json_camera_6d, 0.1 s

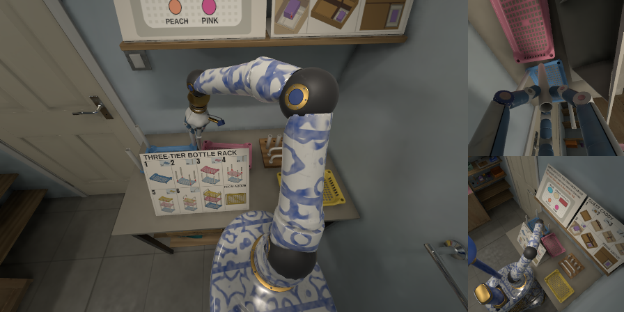R -155 -98 724, -22 46 86, -71 53 -46, 15, tips 0 -18 146, 12 7 146, -13 7 146. Base. Camera 787, 0 -60 -80
{"arm": {"position": [-0.155, -0.098, 0.724], "rotation": [0.673, 0.710, -0.209, -0.707, 0.535, -0.462], "gripper": 0.015, "thumb": [0.000, -0.018, 0.146], "index": [0.012, 0.007, 0.146], "middle": [-0.013, 0.007, 0.146]}, "base": [0.000, 0.000, 0.000]}

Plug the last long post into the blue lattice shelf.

{"arm": {"position": [-0.181, -0.088, 0.728], "rotation": [0.763, 0.601, -0.236, -0.619, 0.576, -0.534], "gripper": 0.000, "thumb": [0.000, -0.006, 0.141], "index": [0.003, -0.003, 0.140], "middle": [-0.006, 0.002, 0.142]}, "base": [0.000, 0.000, 0.000]}
